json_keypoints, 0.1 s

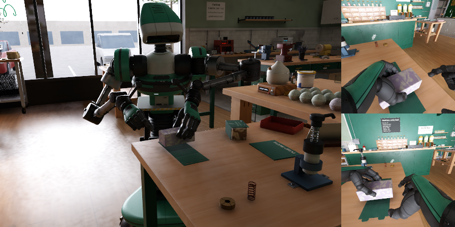R 525 -54 923, 21 68 -70, 96 -4 26, 47, tips 15 4 124, 15 89 125, 6 44 74, -10 40 66, -22 39 60. L 559 47 913, 19 -55 -82, -97 -23 -7, 55, tips 15 -12 124, 20 -83 125, 4 -81 125, -13 -78 121, -27 -88 110. Base. Camera 1552 -25 1269, -96 5 -27, 6 100 -2
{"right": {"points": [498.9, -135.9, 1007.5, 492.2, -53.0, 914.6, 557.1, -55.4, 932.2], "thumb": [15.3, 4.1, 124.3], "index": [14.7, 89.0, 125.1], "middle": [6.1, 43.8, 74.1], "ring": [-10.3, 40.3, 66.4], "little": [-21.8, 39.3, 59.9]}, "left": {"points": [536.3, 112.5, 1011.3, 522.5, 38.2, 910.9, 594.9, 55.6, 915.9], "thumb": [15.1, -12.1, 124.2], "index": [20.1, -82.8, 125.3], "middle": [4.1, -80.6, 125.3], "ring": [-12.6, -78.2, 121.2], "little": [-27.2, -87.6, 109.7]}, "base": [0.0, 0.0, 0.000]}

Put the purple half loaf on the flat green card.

{"right": {"points": [499.1, -134.2, 1004.1, 493.0, -51.3, 911.4, 557.2, -53.7, 928.8], "thumb": [15.3, 4.3, 124.3], "index": [14.7, 88.8, 125.0], "middle": [6.1, 43.8, 74.2], "little": [-21.3, 39.2, 59.2]}, "left": {"points": [536.0, 112.5, 1012.6, 529.4, 39.9, 912.6, 587.6, 53.9, 916.6], "thumb": [17.5, -44.1, 117.2], "index": [19.8, -64.9, 123.2], "middle": [4.0, -69.4, 122.5], "ring": [-12.3, -73.8, 120.6], "little": [-27.3, -88.6, 109.7]}, "base": [0.1, -0.1, 0.000]}
